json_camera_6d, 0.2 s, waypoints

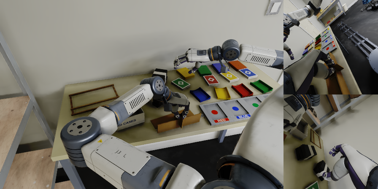R 204 -128 928, -40 43 81, -90 -33 -27, 68, tips 15 5 124, 24 88 125, 7 88 125, -10 40 66, -21 39 59. L 168 94 827, 14 74 66, -95 29 -14, 0, tips 15 -41 123, 25 -53 125, 8 -53 125, -10 -43 56, -22 -42 51. Base. Camera 671, -3 -78 -63
{"right": {"position": [0.204, -0.128, 0.928], "rotation": [-0.146, 0.841, -0.520, -0.905, -0.327, -0.274], "gripper": 0.068, "thumb": [0.015, 0.005, 0.124], "index": [0.024, 0.088, 0.125], "middle": [0.007, 0.088, 0.125], "ring": [-0.010, 0.040, 0.066], "little": [-0.021, 0.039, 0.059]}, "left": {"position": [0.168, 0.094, 0.827], "rotation": [0.292, 0.603, -0.743, -0.947, 0.292, -0.135], "gripper": 0.000, "thumb": [0.015, -0.041, 0.123], "index": [0.025, -0.053, 0.125], "middle": [0.008, -0.053, 0.125], "ring": [-0.010, -0.043, 0.056], "little": [-0.022, -0.042, 0.051]}, "base": [0.000, 0.000, 0.000]}

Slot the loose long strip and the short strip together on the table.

{"right": {"position": [0.204, -0.128, 0.929], "rotation": [-0.146, 0.841, -0.521, -0.905, -0.327, -0.273], "gripper": 0.068, "thumb": [0.015, 0.005, 0.124], "index": [0.024, 0.088, 0.125], "middle": [0.007, 0.088, 0.125], "ring": [-0.010, 0.040, 0.066], "little": [-0.021, 0.039, 0.059]}, "left": {"position": [0.167, 0.098, 0.831], "rotation": [0.292, 0.601, -0.744, -0.947, 0.291, -0.137], "gripper": 0.000, "thumb": [0.018, -0.067, 0.110], "index": [0.021, -0.043, 0.121], "middle": [0.005, -0.037, 0.116], "ring": [-0.010, -0.043, 0.055], "little": [-0.021, -0.042, 0.051]}, "base": [0.000, 0.000, 0.000]}
